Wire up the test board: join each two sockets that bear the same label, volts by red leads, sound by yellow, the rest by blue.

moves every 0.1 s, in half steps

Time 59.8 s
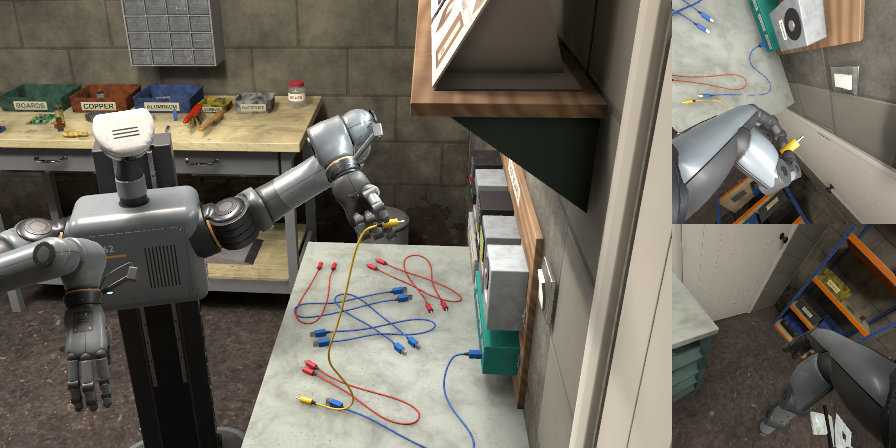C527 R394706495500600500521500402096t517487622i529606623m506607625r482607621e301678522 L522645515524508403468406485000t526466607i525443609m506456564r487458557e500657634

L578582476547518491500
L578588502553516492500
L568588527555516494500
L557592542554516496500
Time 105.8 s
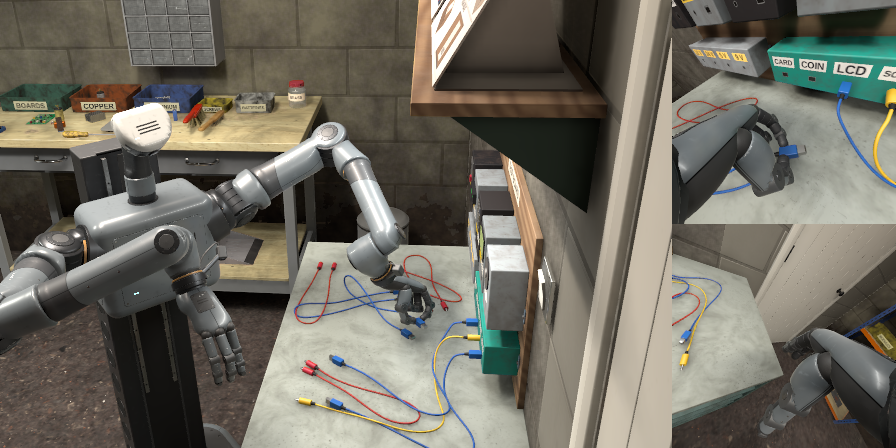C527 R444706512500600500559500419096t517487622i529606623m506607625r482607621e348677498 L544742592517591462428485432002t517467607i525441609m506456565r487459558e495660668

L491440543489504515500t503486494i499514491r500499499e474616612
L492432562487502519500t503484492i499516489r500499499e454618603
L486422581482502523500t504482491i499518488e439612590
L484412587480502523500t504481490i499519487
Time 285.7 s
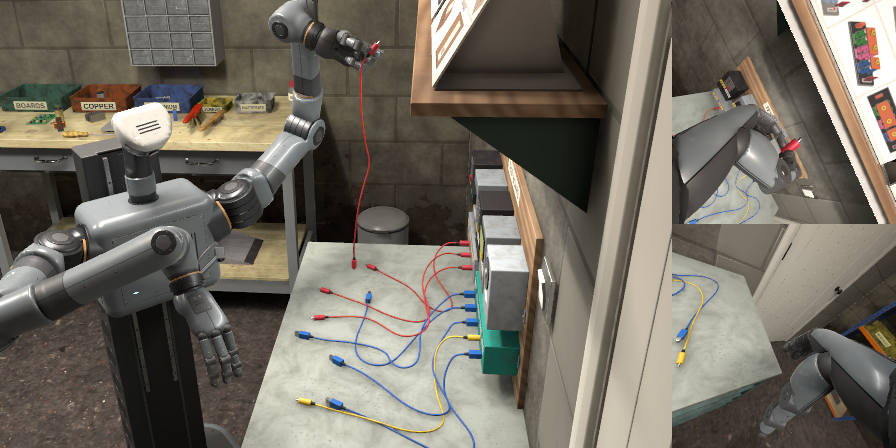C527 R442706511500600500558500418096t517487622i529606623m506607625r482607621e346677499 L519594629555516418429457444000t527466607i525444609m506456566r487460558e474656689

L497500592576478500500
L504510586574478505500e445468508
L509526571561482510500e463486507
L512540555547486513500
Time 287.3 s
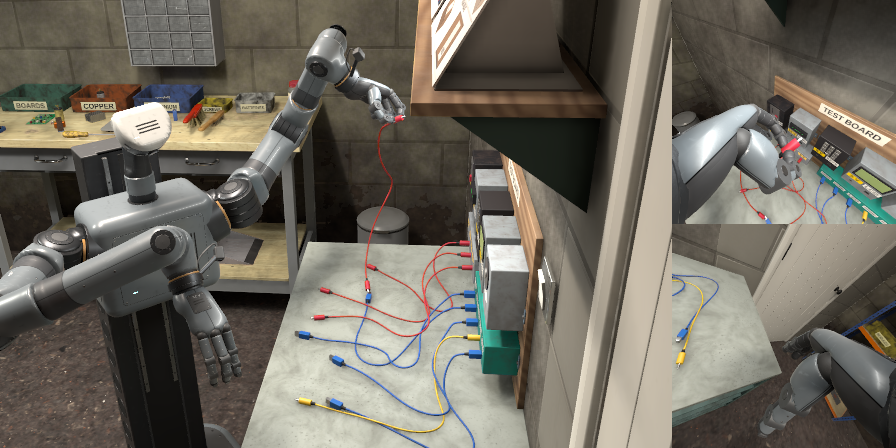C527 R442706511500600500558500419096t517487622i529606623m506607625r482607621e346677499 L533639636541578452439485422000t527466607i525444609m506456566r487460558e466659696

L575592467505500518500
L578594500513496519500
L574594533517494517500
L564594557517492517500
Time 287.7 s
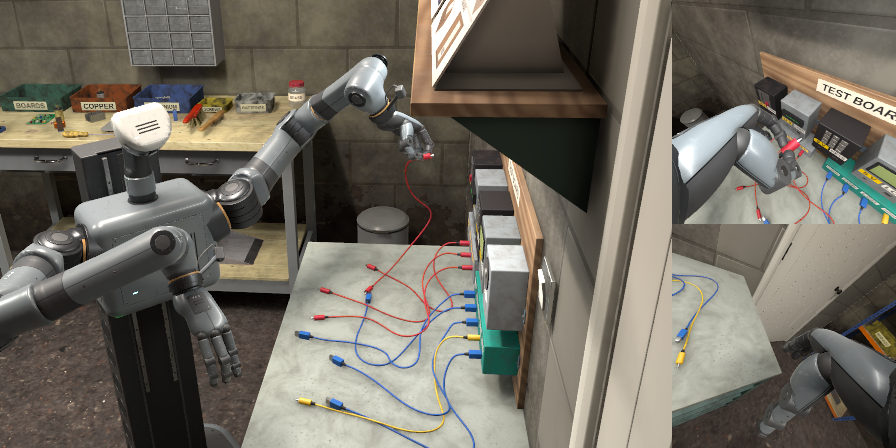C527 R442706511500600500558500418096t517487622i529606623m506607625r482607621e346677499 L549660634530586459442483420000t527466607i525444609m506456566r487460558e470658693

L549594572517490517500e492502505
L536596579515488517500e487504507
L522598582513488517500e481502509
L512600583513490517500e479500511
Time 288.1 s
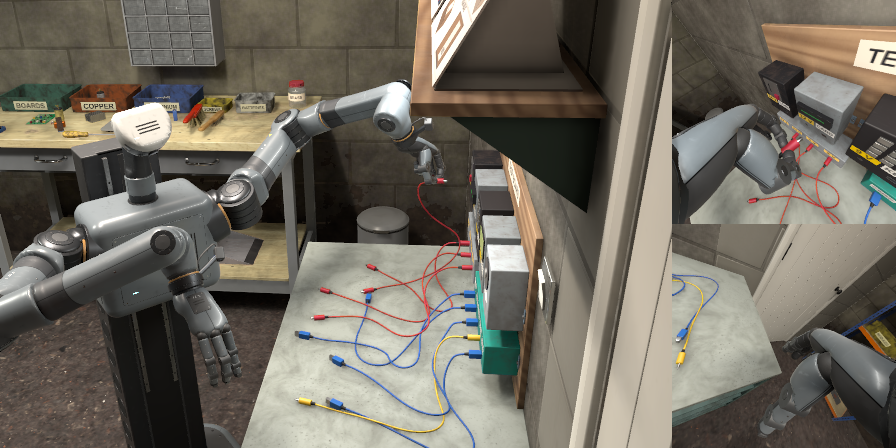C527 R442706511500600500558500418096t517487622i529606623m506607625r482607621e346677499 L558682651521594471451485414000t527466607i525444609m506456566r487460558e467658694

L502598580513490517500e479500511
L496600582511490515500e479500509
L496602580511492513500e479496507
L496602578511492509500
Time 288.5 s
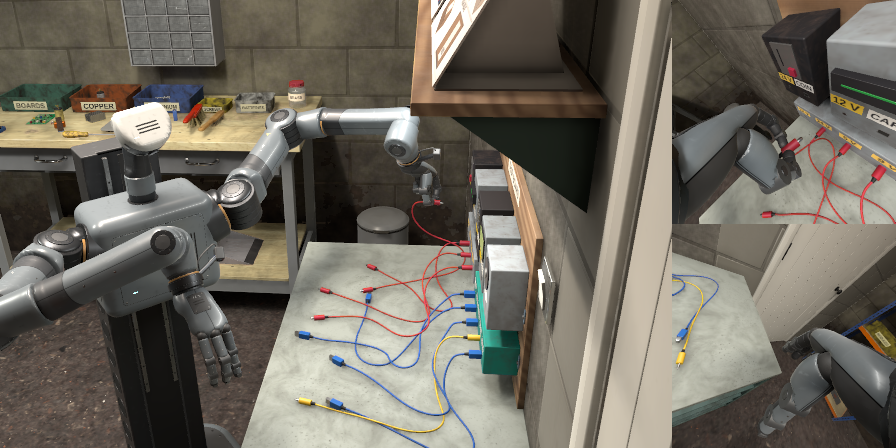C527 R442706511500600500558500419096t517487622i529606623m506607625r482607621e346677499 L558705669511597480458487410000t527466607i525444609m506456566r487460558e463658696

L502604576512494503500
L513602573514494497500
L535598567519496491500e529504490
L556586554521498487500e551510482
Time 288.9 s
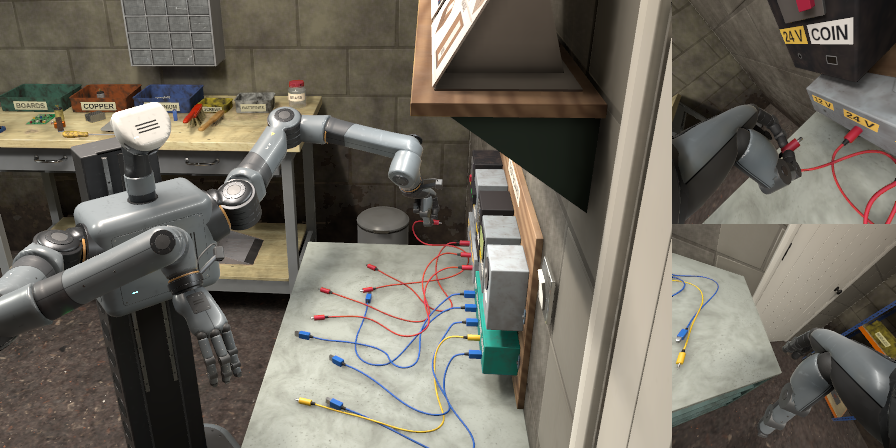C527 R442706511500600500558500419096t517487622i529606623m506607625r482607621e346677499 L561728685513599492462497407000t527466607i525444609m506456566r487460558e465658695

L568558531515498489500e562512474
L567528511
L548506499
L524498496
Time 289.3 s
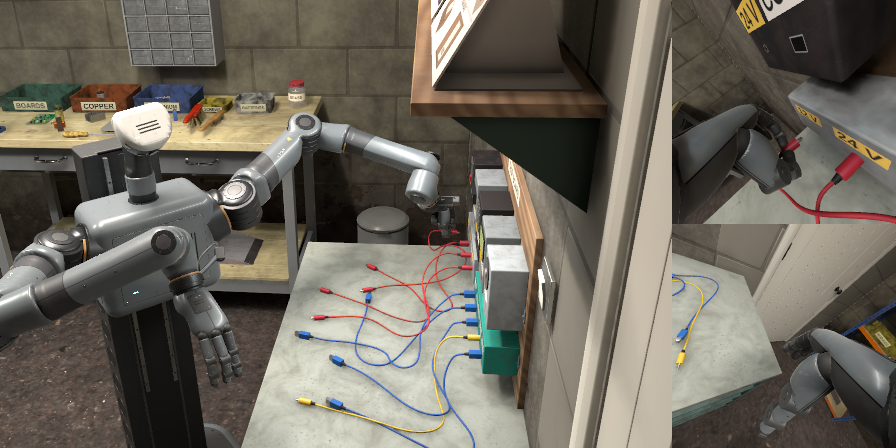C527 R442706511500600500558500418096t517487622i529606623m506607625r482607621e346677499 L575736690517599498463505407000t527466607i525444609m506456566r487460558e476660690

L508498497
hold
hold
hold
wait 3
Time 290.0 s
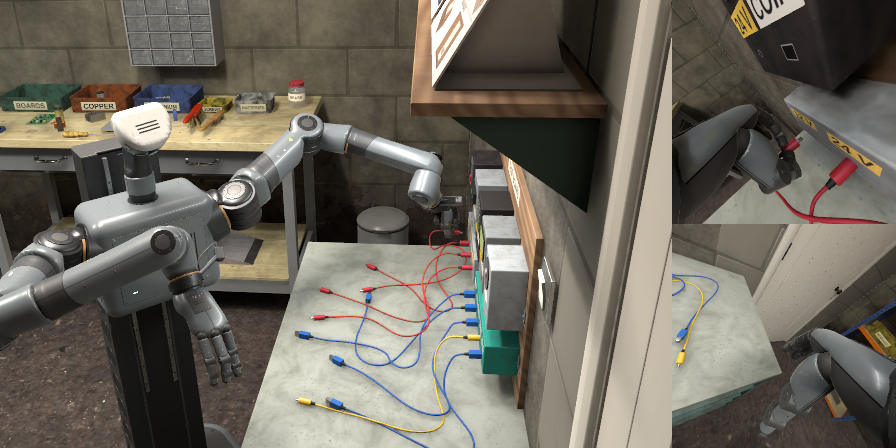C527 R442706511500600500558500418096t517487622i529606623m506607625r482607621e346677499 L576736689518598498463505407000t527466607i525444609m506456566r487460558e477660689

hold
L504500500498498498500
L508502501498494496500
L510502499498494496500
L510502499498494496500
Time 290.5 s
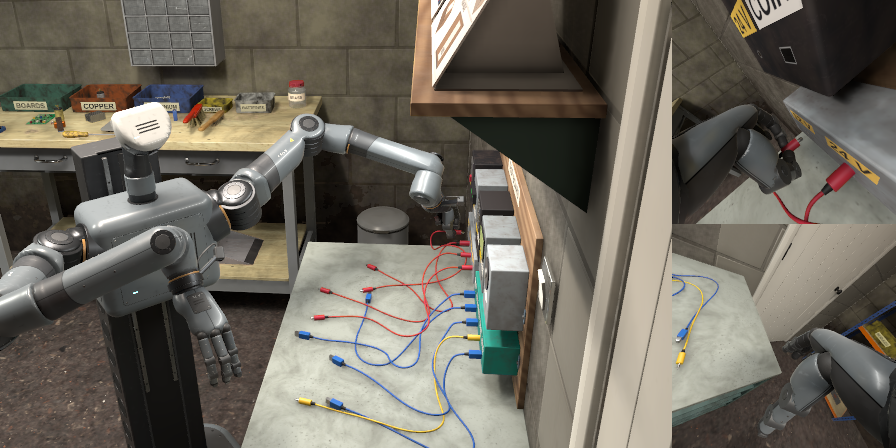C527 R442706511500600500558500419096t517487622i529606623m506607625r482607621e346677499 L577736689520598498466505406000t527466607i525444609m506456566r487460558e478660689

L510502501498496496500
L510500501
L508498499
L506500498
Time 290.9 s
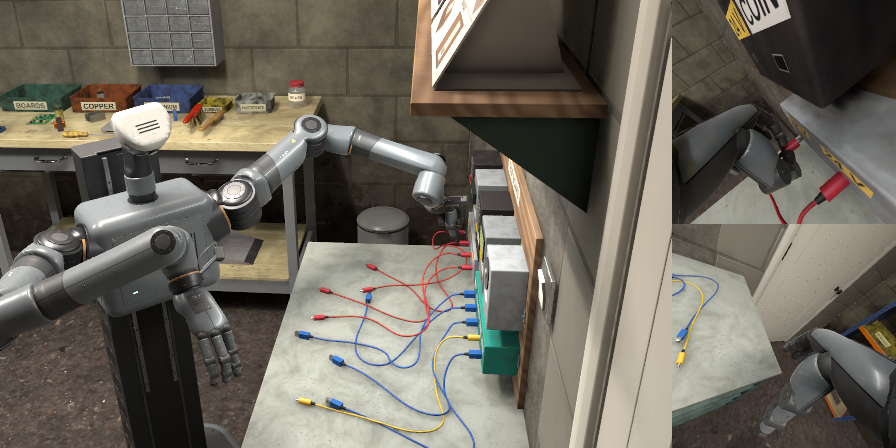C527 R442706511500600500558500418096t517487622i529606623m506607625r482607621e346677499 L579736689521598497468504405000t527466607i525444609m506456566r487460558e480661688

L504500498
L504498498
hold
hold
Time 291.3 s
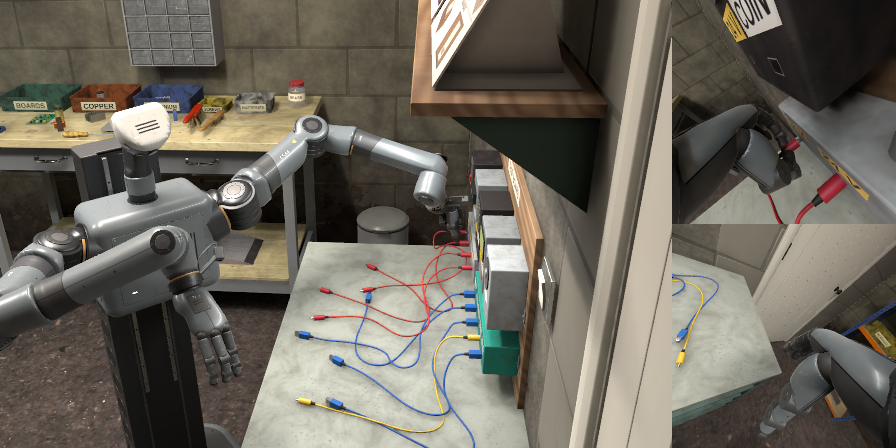C527 R442706511500600500558500419096t517487622i529606623m506607625r482607621e346677499 L580736689521598497468504405000t527466607i525444609m506456566r487460558e480661687

hold
L504500498
L506500498
hold
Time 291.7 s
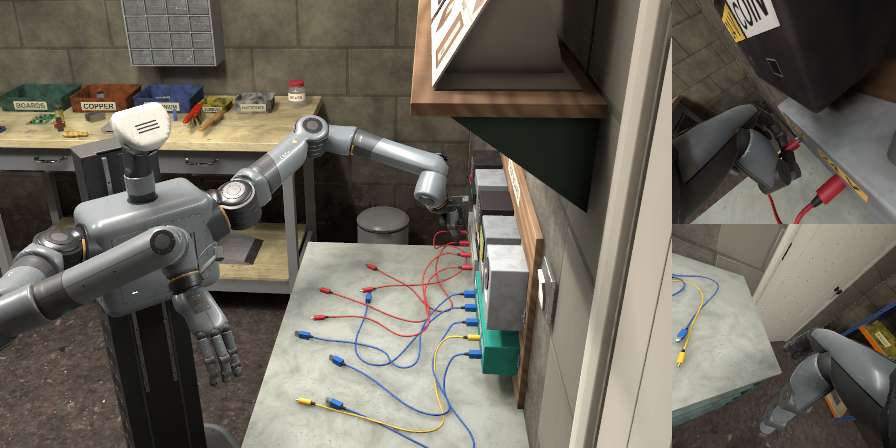C527 R442706511500600500558500419096t517487622i529606623m506607625r482607621e346677499 L580736689521598497468505405000t526466607i525444609m506456566r487460558e481661687

hold
L508498499499496492500
L510498499497494484500
L512500499497496486500
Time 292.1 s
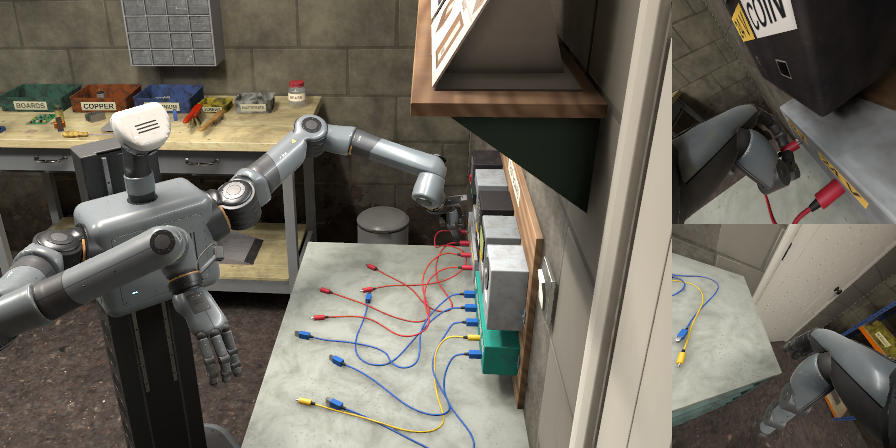C527 R442706511500600500558500419096t517487622i529606623m506607625r482607621e346677499 L581736689528596497471506405000t525466607i525444609m506456566r487460558e480661688

L514500497
L516500495
L518500495
L517500493
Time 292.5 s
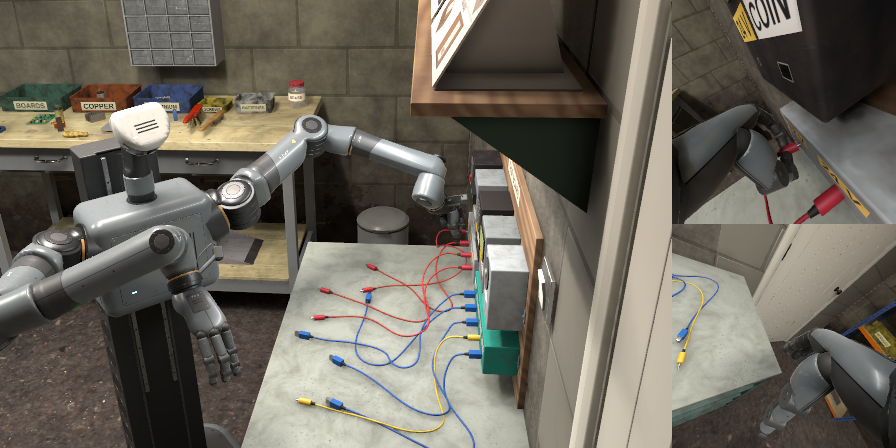C527 R442706511500600500558500419096t517487622i529606623m506607625r482607621e346677499 L582736690529596497471506404000t523466607i525444609m506456566r487460558e480661687

hold
R504502498 L515500491
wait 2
L517504489
L517506489
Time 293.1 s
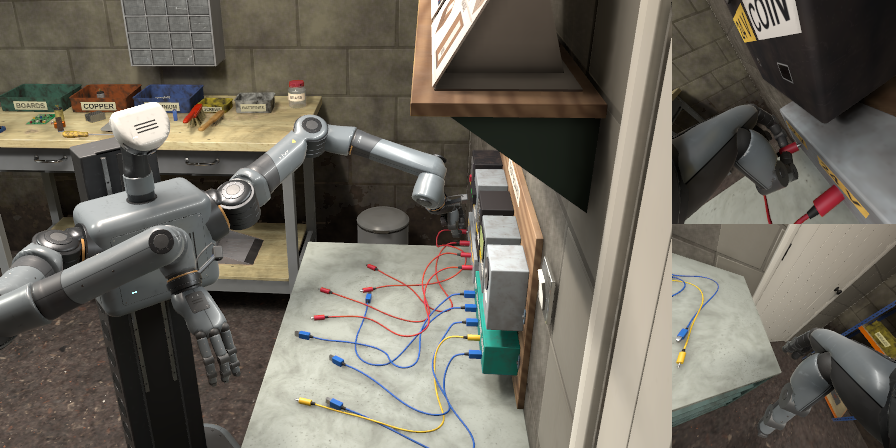C527 R441706511500600500558500419096t517487622i529606623m506607625r482607621e346677499 L582736690529596497471506404000t523466607i525444609m506456566r487460558e481661687

L517506489
L517506487498500500500
hold
hold
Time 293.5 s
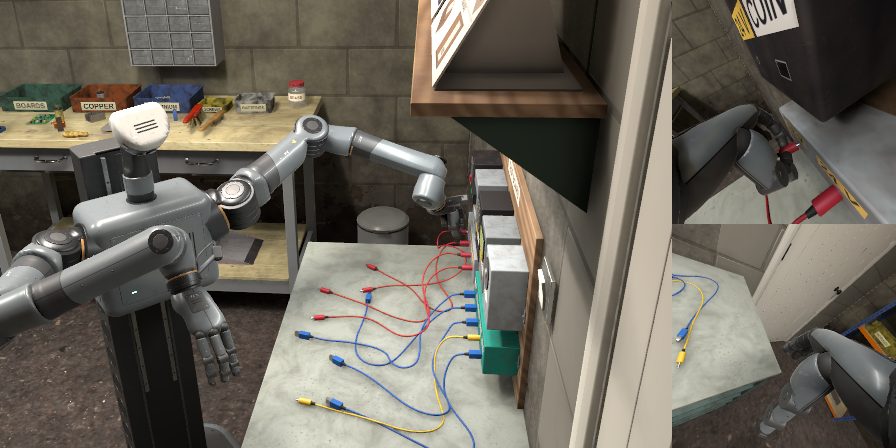C527 R441706511500600500558500419096t517487622i529606623m506607625r482607621e346677499 L582737690530595497472505404000t523466607i525444609m506456566r487460558e481661687

L517504489
hold
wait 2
L519504487
L521504485
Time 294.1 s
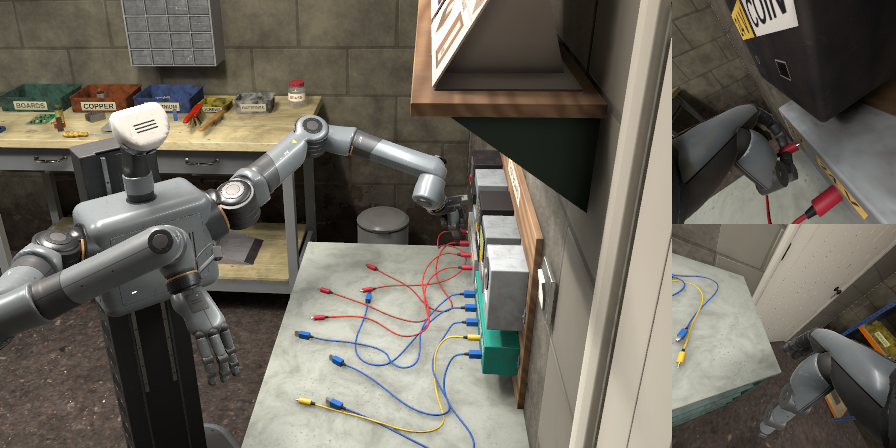C527 R441706511500600500558500419096t517487622i529606623m506607625r482607621e346677499 L582737690530595497472505404000t523466607i525444609m506456566r487460558e481661687

hold
R508502499 L521504485
hold
hold
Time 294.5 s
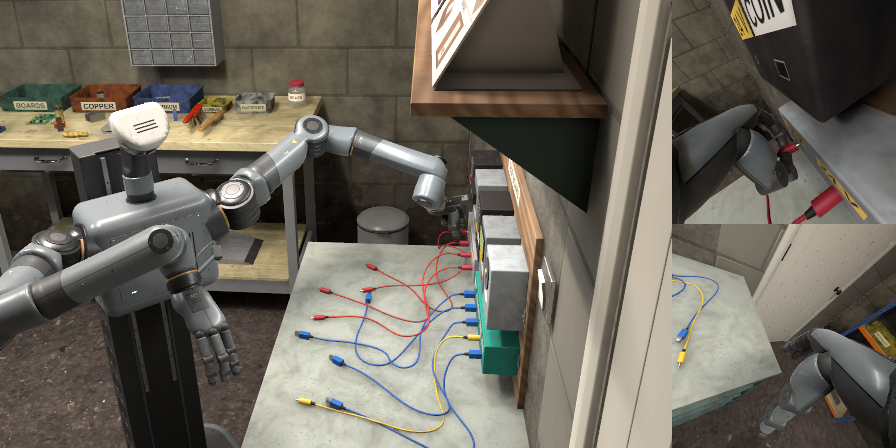C527 R441705512500600500558500419096t517487622i529606623m506607625r482607621e346677499 L582737690530595497472505404000t522466607i525444609m506456566r487460558e481661687

L521504484
hold
R506504496 L519504483
L517506481
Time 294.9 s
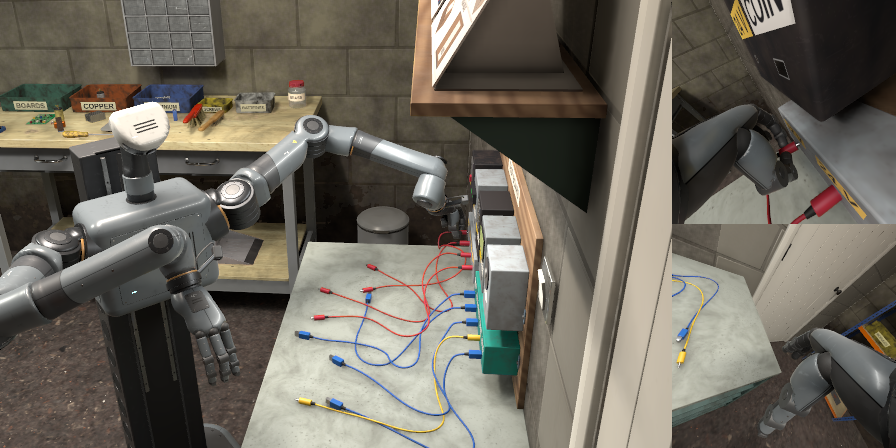C527 R441706512500600500558500419096t517487622i529606623m506607625r482607621e346677499 L582737690530595497472505404000t522466607i525444609m506456566r487460558e482661687

L518506479
L518506479
L520506479
hold
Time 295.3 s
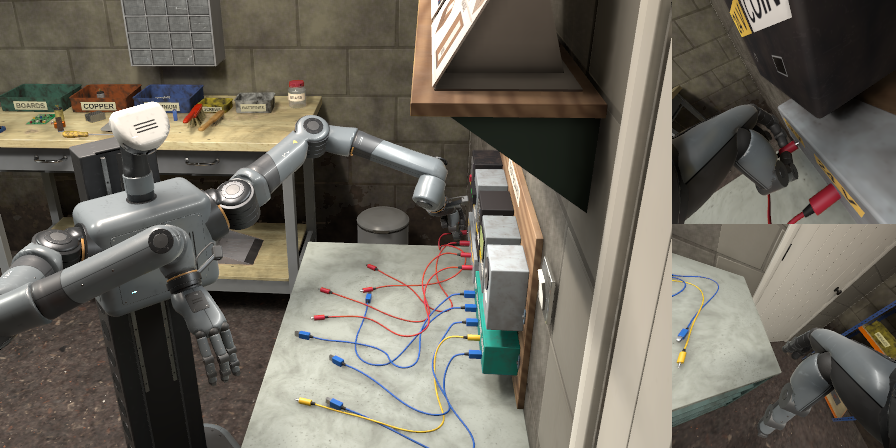C527 R441706512500600500558500419096t517487622i529606623m506607625r482607621e346677499 L582737689530595497473505404000t523466607i525444609m506456566r487460558e482661686

hold
R506502496 L522502480
L520498479
L520498477
R506504496 L520498477
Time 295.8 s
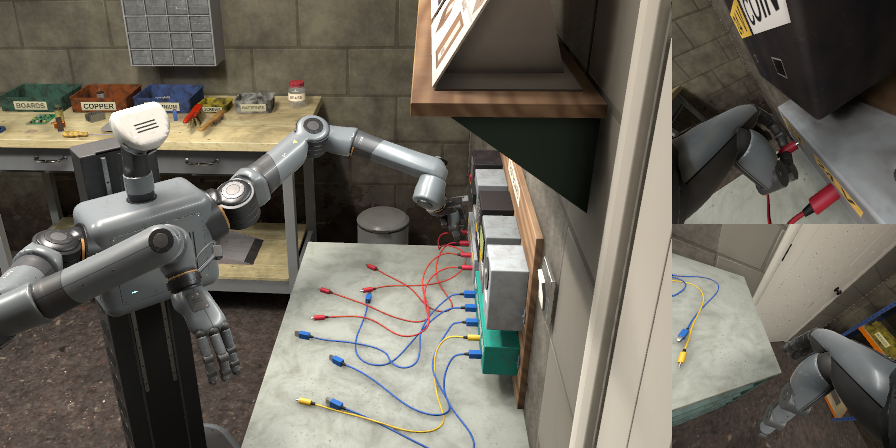C527 R441705512500600500558500419096t517487622i529606623m506607625r482607621e346677499 L582737689530595497473505404000t523466607i525444609m506456566r487460558e482661686

hold
L520498477500504500500
hold
hold
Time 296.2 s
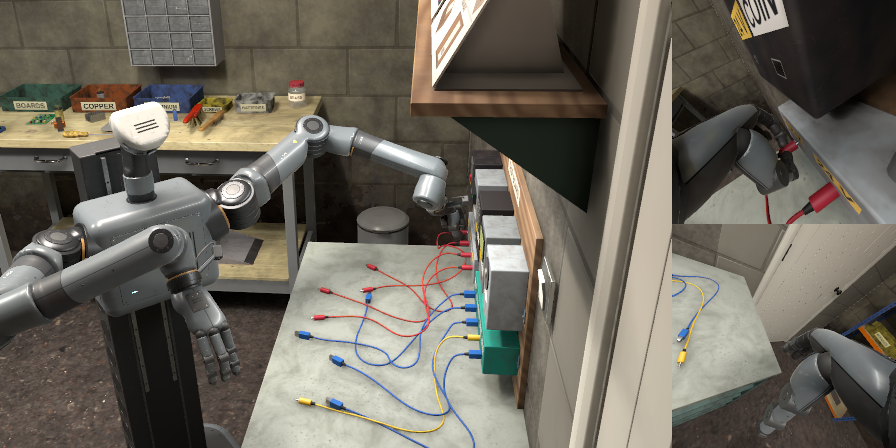C527 R441706512500600500558500419096t517487622i529606623m506607625r482607621e346677499 L582737689530596497473506404000t523466607i525443609m506456566r487460558e482661686

L522500480
L519500481t504487494i499514491
L513500487t501496498i499505497
L506498494500502500500t500501500i500499500
L502498496500500500500t500501500i500499500
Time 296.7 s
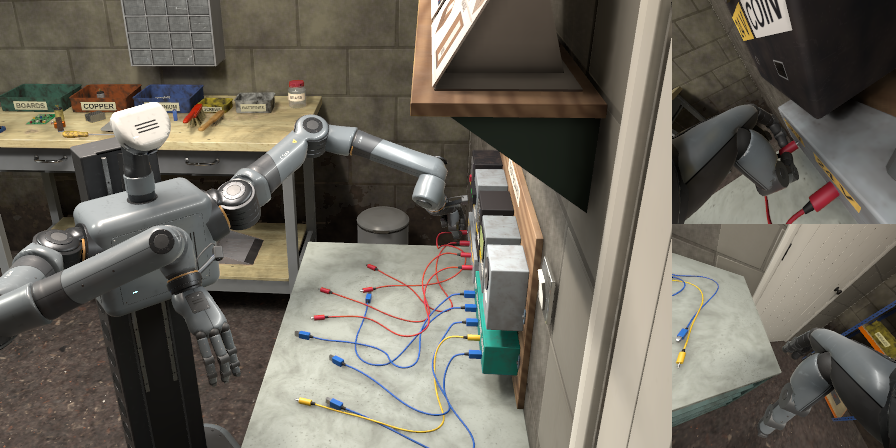C527 R442706511500600500558500419096t517487622i529606623m506607625r482607621e346677499 L582736689530595497472506404002t523467607i525442609m506456566r487460558e481661687

L500500498t500502500i500499500
R502500500 L494502502498494500500i500499500
L488502503496488500500t501502500e496506506
R504500500 L484502505494484500500
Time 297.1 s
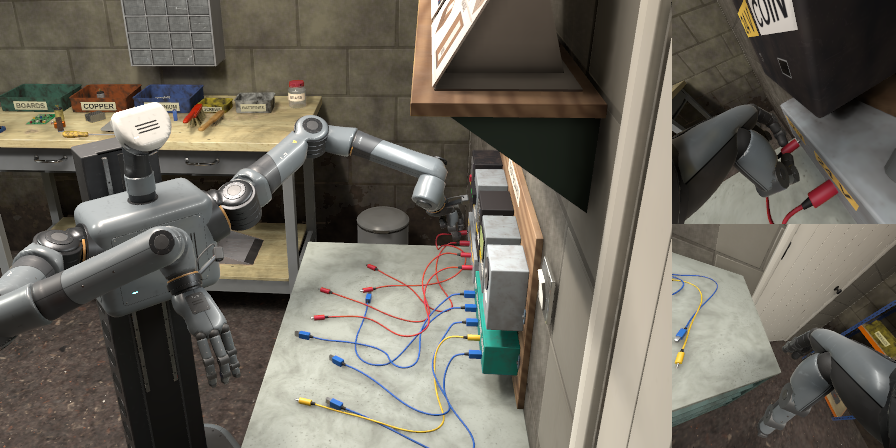C527 R442706511500600500558500418096t517487622i529606623m506607625r482607621e345677499 L581737688531595496478504403005t524469607i525440610m506456566r487460558e480661687

L484500505494484498500t500499500i500500499
R502500502 L482500503494484498500i500499499
R500500502 L484502501494486498500t497499501i500498500m500500504r500500504
Lt495500501m500500506r500501506
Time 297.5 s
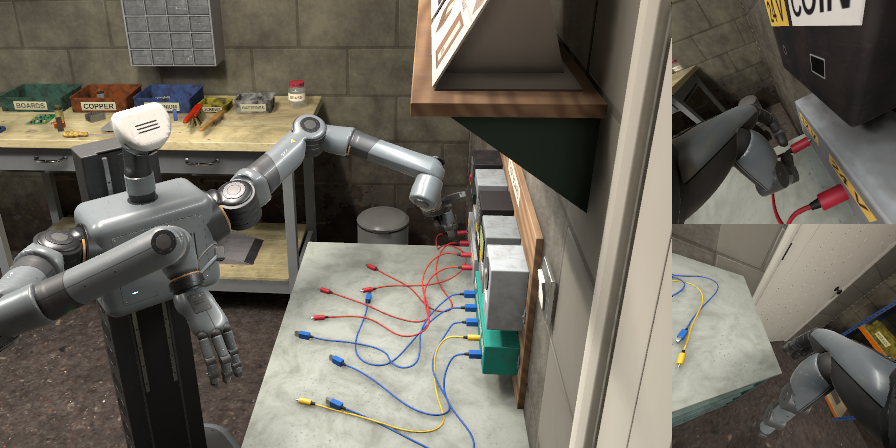C527 R442706511500600500558500418096t517487622i529606623m506607625r482607621e346677499 L577737689533594496489500401004t522468607i525439609m506456568r487460561e479661688

R498500500 L498500500i500499500m500500506
L500500498t497500500m500500505r500500504
R498500498 Lr500499503
L500500496t499497500i500503500m500500502
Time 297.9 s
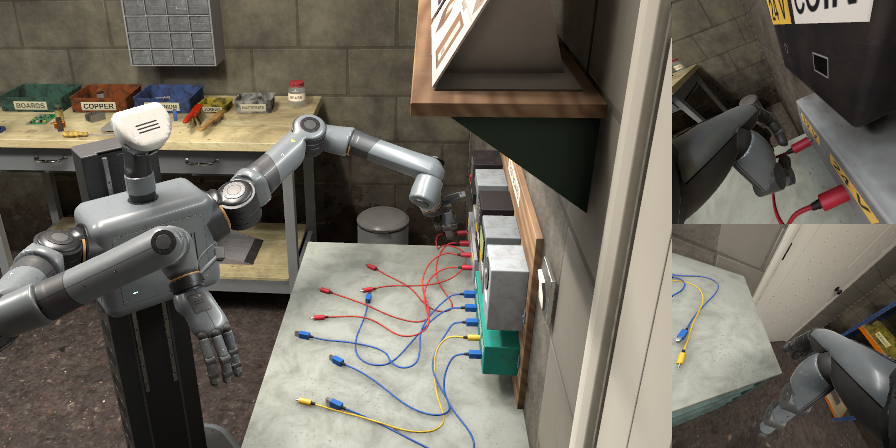C527 R442706511500600500558500419096t517487622i529606623m506607625r482607621e346677499 L577737689533594496489500401004t518468608i525438609m506456574r487460566e479661689

Lt499495500i500505500
hold
Li500505500
Lt500497500i500505500
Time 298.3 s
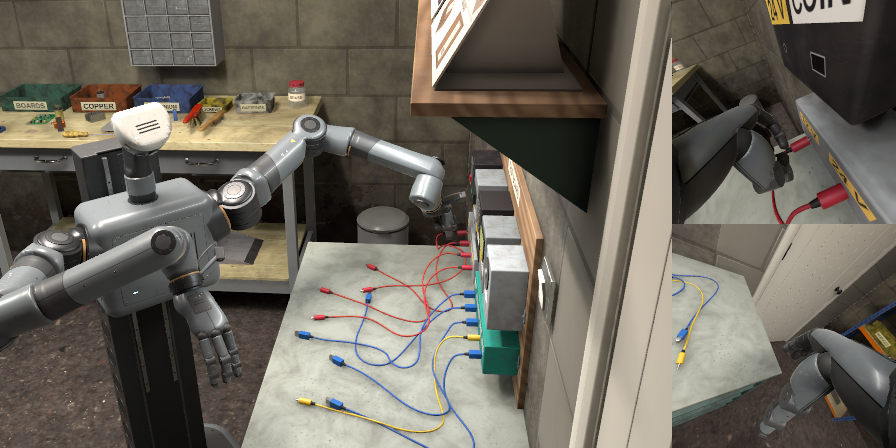C527 R442706511500600500558500419096t517487622i529606623m506607625r482607621e346677499 L577737689533594496489500401000t517464608i525445609m506456575r487460567e479661688

Li500505500
Lt500496500i500505500
Lt500496500i500500499
Lt500495499i500499499
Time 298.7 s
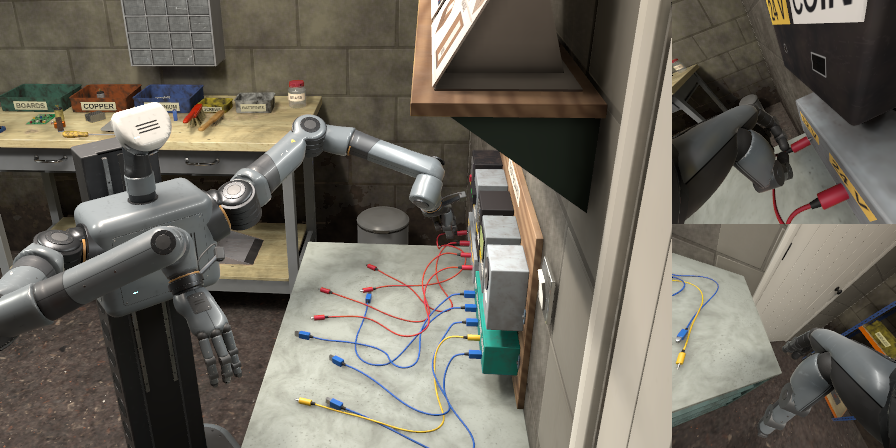C527 R442706511500600500558500419096t517487622i529606623m506607625r482607621e346677499 L577737689533594496489500401000t517462609i525446610m506456575r487460567e479661688

Lt501496497i500505497
Lt502490493i499514492m500500497r500500498
Lt503484489i498519487r500500497
Lt503483490m500500497
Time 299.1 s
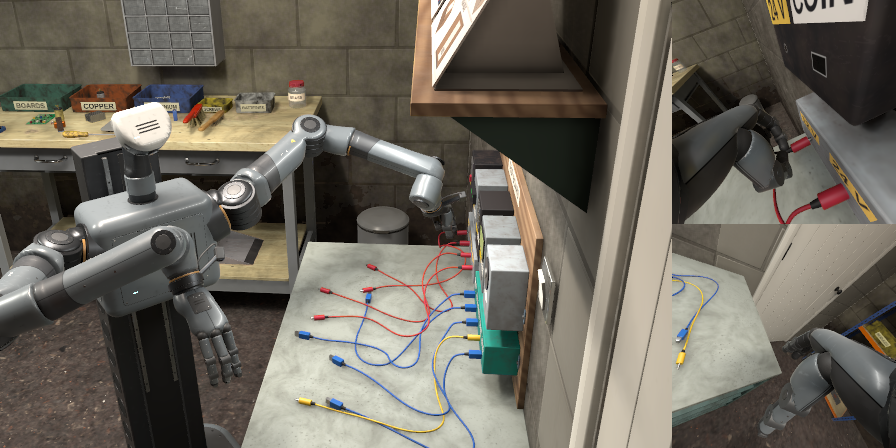C527 R442706511500600500558500419096t517487622i529606623m506607625r482607621e346677499 L577737689533594496489500401000t517461607i524448609m506456572r487460564e479661688

Lt503481489i498518487m500500497r500500497
Lt504481488i499518486m500500497r500500497
L502498498m500500497r500500497
L504498498m500500497r500500497
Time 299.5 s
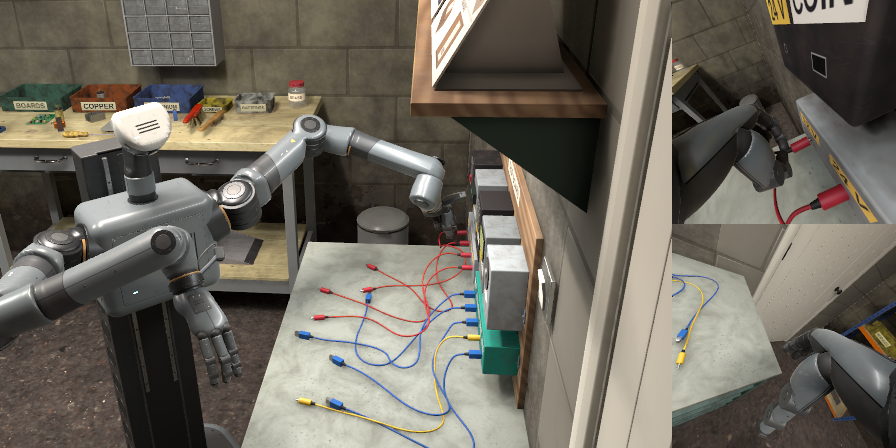C527 R442706511500600500558500419096t517487622i529606623m506607625r482607621e346677499 L577737689533594496489500401000t518460607i524448609m506456569r487460561e479661688

L508498499500500500500t503481488m500500497
L514500497m500500497r500499497
L518500495m500500497
L521498493
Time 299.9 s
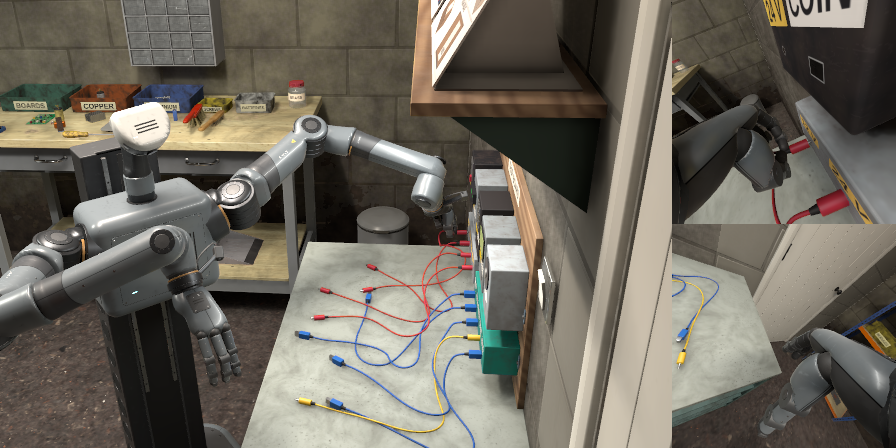C527 R442706512500600500558500419096t517487622i529606623m506607625r482607621e346677499 L578737690532595497490500400000t516460607i524448608m506456565r487459558e480661688

R502502498 L525498490m500499498r500499499
L527500486t505482489
R504502496 Lr500499499
R504502496 L523502482
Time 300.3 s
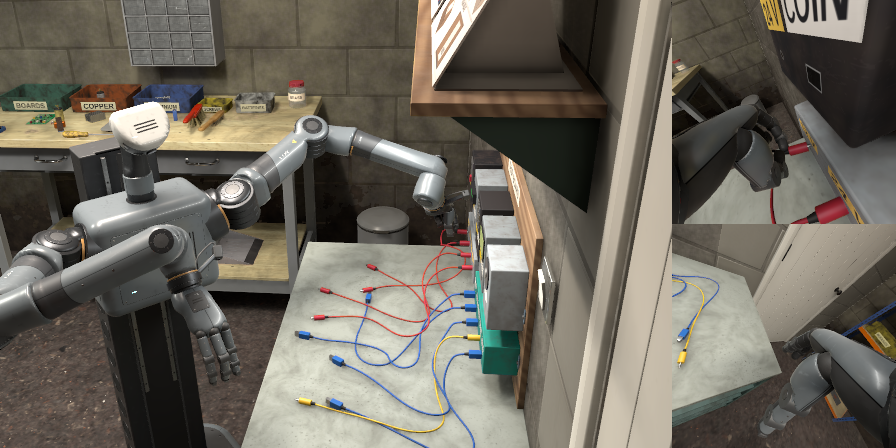C527 R441706512500600500558500419096t517487622i529606623m506607625r482607621e346677499 L579737691533595497491500400000t514458606i524449608m506455563r486457557e481661687

hold
L521500482i499518487
hold
L523502484
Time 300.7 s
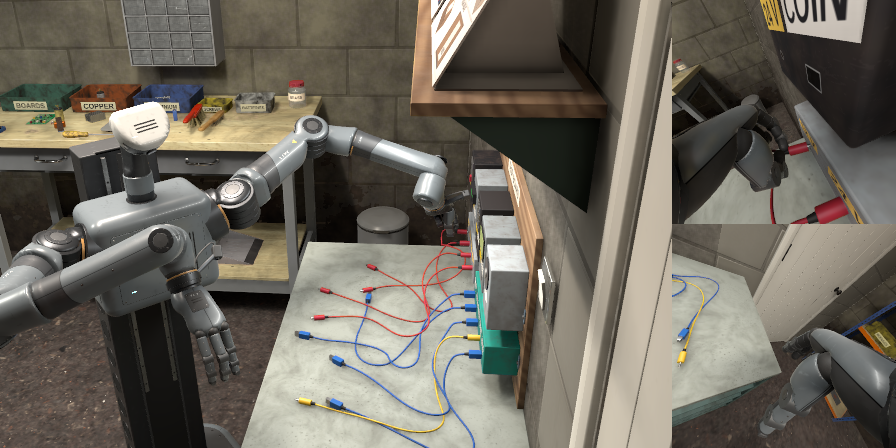C527 R441705512500600500558500419096t517487622i529606623m506607625r482607621e346677499 L579737691533595497491500400000t514458606i524449608m506455563r486457556e481661687

L525502486
L527502488
L529504490
hold
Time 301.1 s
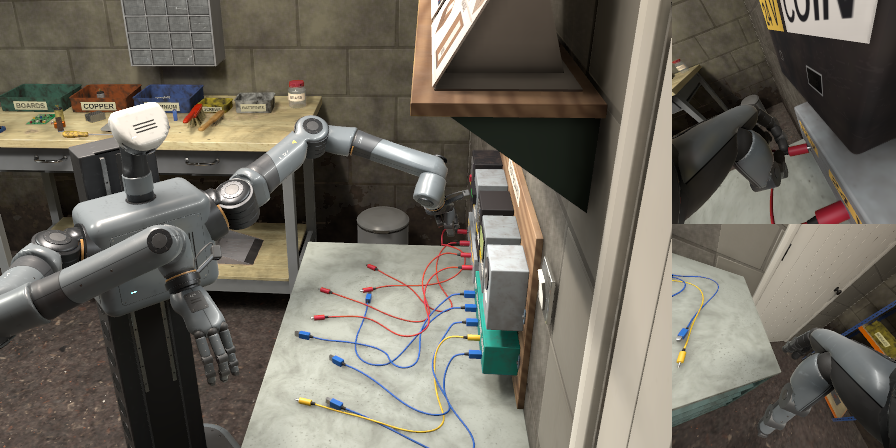C527 R441705512500600500558500419096t517487622i529606623m506607625r482607621e346677499 L579737692533594497491500400000t513458606i524449608m506455563r486457556e482661687

hold
L527502484
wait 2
L528502480
L528502476
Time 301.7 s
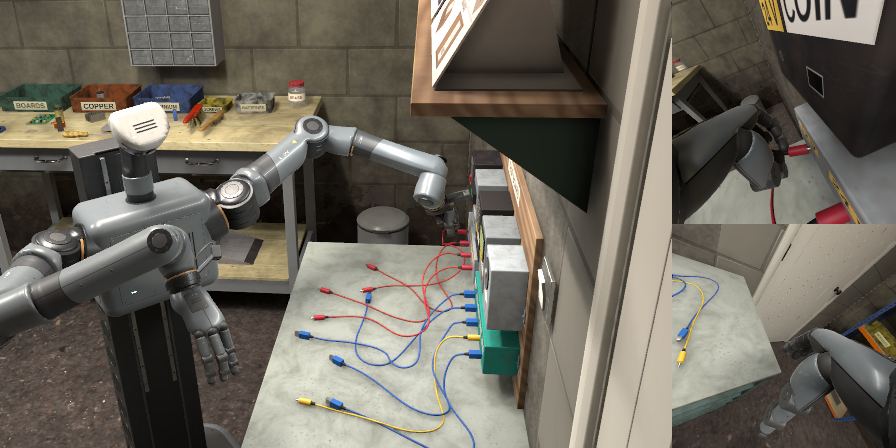C527 R441705512500600500558500419096t517487622i529606623m506607625r482607621e346677499 L580737692533594497491500400000t513458605i524449608m506455563r486457556e482661687

L528502472
L529500466
L527496460
L527492456
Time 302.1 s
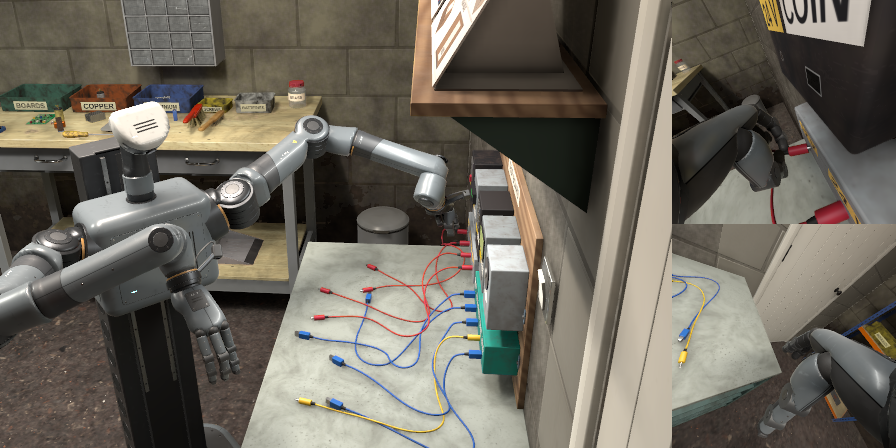C527 R441705512500600500558500419096t517487622i529606623m506607625r482607621e346677499 L579736691533595498492500400000t513458606i524449608m506455563r486457556e482661687

R507506492 L531494460
L530502472
L532504478498506498500
L532508480
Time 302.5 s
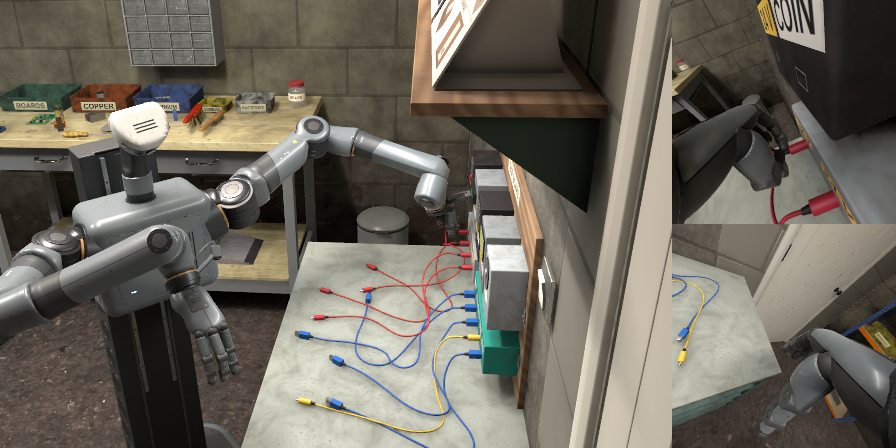C527 R441705512500600500558500419096t517487622i529606623m506607625r482607621e346677499 L579736689533595497492500400000t514458606i524449608m506455563r486457556e483661686

R510504495 L531510482
L531512484
L531514486t506484491
R512504499 L529514486
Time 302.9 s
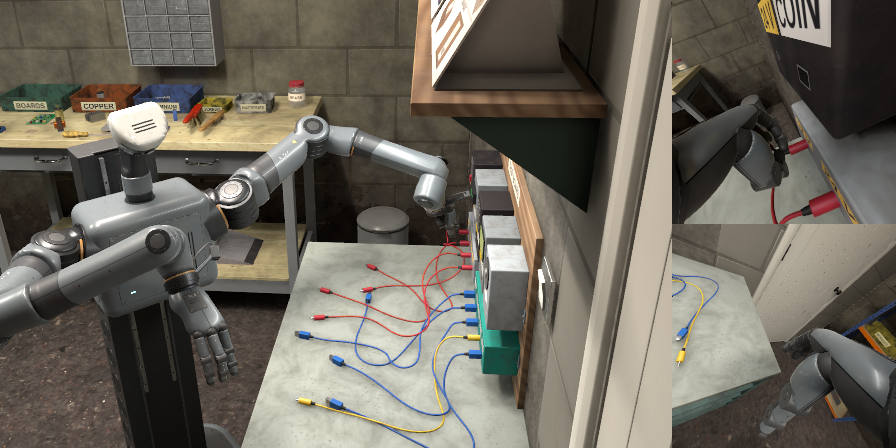C527 R440705511501600500558500419096t517487622i529606623m506607625r482607621e346677499 L580736689533594497491500400000t514458605i524449608m506455563r486457556e483661686

L529510482
L530504478
hold
hold
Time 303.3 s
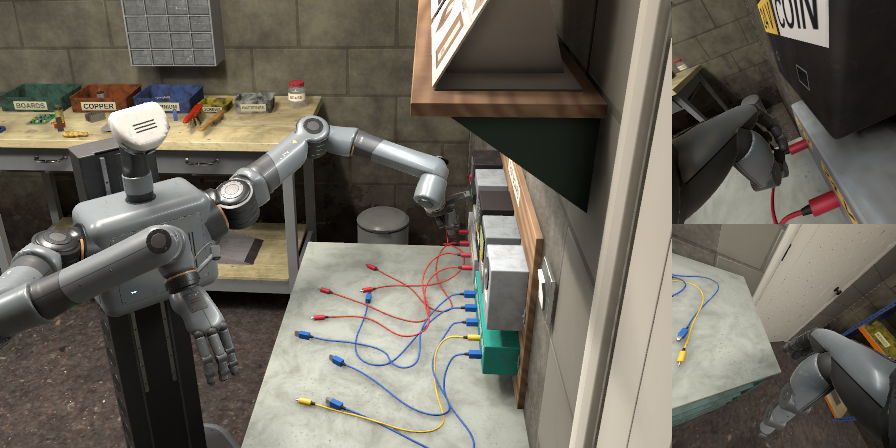C527 R441705512500600500558500419096t517487622i529606623m506607625r482607621e346677499 L580736689533594497491500400000t514457605i524449608m506455563r486457556e482661686

hold
L523504486498504500500t506485491
L515502489498502500500t505492495i499511492m500501503r500501502
L509500493500502500500t503505500i500496498m500502507r500501505
L504500496t501515502i501486500m500500507r500503507
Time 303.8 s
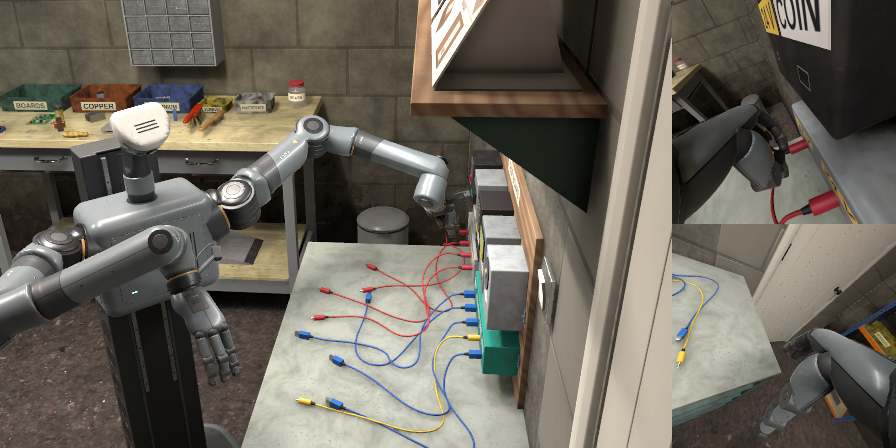C527 R441706511500600500558500419096t517487622i529606623m506607625r482607621e345677499 L579736689533594497491500400000t514459605i524448608m506456566r487458559e481661686

R504502498 L502498498500500500500t501516503i501484501m500500506r500502507
R504500500 L502498502t503515503i501486502m500500506r500501506
R506500502 L501500508t502506501i501490502m500500504
R506500504 L497502510t501501500i500499501
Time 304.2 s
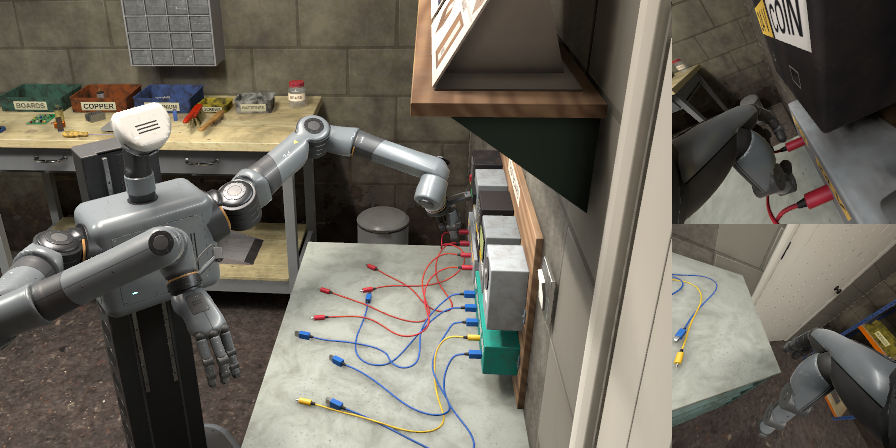C527 R442706511500600500558500418096t517487622i529606623m506607625r482607621e345677499 L580736688533594497491500400016t517476608i526431609m506457574r487460567e481661686

L495500508i500502500
R500500500 L498498504t500499500i500503500
L496496502t500497500i500503500e496506506
L482478501t500498499i500502499
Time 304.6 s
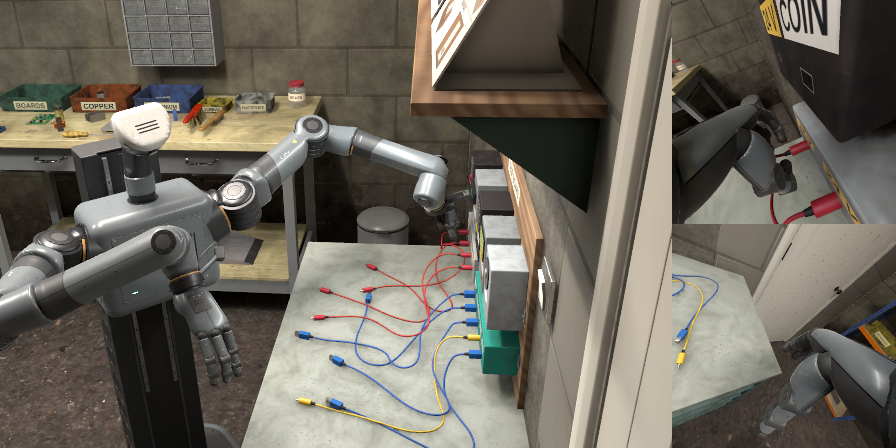C527 R442706511500600500558500418096t517487622i529606623m506607625r482607621e346677499 L579736689533594497491500400013t517474608i526433609m506456575r487460567e480661687

R498500500 L460458497500498500500t501494497i500506497m500500498r500499498
L433454477496484500500t500498500i500502500m500500501r500499500
R494498500 L415462450492470499500t500498499i500504499m500500499r500500499e464494519
R498500498 L411484425490456499500t499502501i500499501m500500501r500500501e485498509
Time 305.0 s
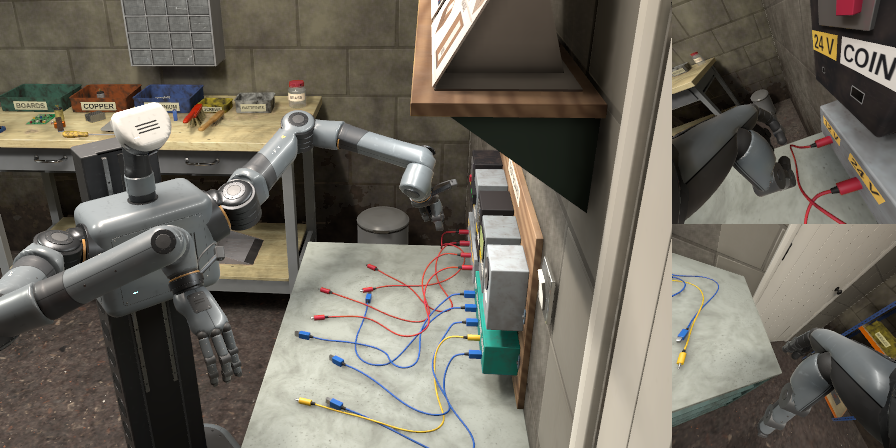C527 R442706511500600500558500419096t517487622i529606623m506607625r482607621e346677499 L566727685534594498502497400007t518470607i525437608m506456575r487459566e471659693

L416504412488446497500t500499500i500502500m500500499r500501500e508502497
L421516404488440497500t500501501i500498501m500500501r500500501e527506486
L423518400488440495500e536506481
L425516396490438495500e546510473
